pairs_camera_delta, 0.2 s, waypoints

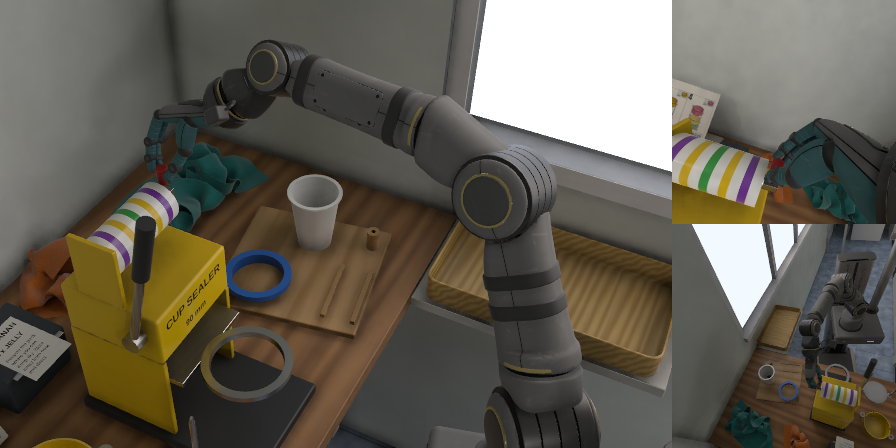R -226 -73 1133, -37 86 35, -78 -49 39, 11, tips 12 25 106, 18 50 106, 3 48 107. Base. Camera 1063, 2 -74 -67

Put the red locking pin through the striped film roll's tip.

position x=+0 y=+10 z=+9 grip=-11 thumb thumb_x=+0 thumb_y=+2 thumb_z=+0 index index_x=+0 index_y=-1 index_z=+0 middle middle_x=+0 middle_y=-2 middle_z=-1 | base forward=+0 left=+0 turn_left=+0.0
